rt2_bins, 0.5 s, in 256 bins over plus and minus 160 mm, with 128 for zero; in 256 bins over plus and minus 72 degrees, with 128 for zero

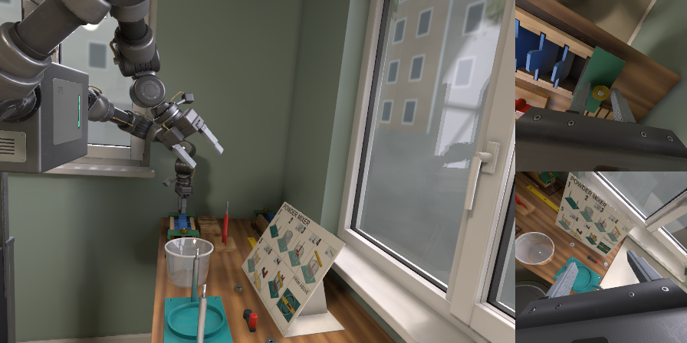R 511 -157 463, 69 16 -70, 65 -58 50, 90. L 441 539 110, 0 0 -100, -32 95 0, 39. Base. Camera 488 -1034 580, 18 97 -16, 98 -17 10

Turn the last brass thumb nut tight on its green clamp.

0 128 128 128 128 128 128 47 128 128 128 128 128 131 200 128 128 128
